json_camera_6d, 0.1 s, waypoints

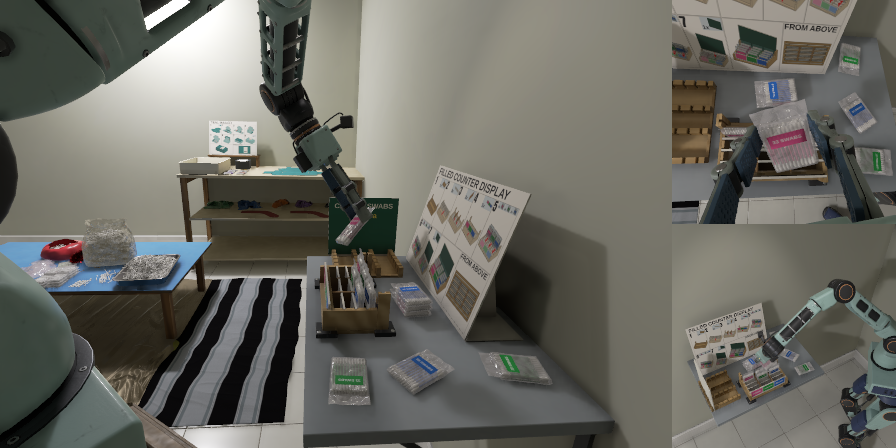R 44 -26 716, 54 82 18, 27 3 -96, 56. Base. Camera 400, 3 -96 -28
{"arm": {"position": [0.044, -0.026, 0.716], "rotation": [0.798, -0.565, 0.209, 0.275, 0.033, -0.961], "gripper": 0.056}, "base": [0.000, 0.000, 0.000]}

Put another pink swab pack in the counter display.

{"arm": {"position": [0.014, -0.033, 0.779], "rotation": [0.563, -0.826, -0.038, 0.123, 0.130, -0.984], "gripper": 0.055}, "base": [0.000, 0.000, 0.000]}
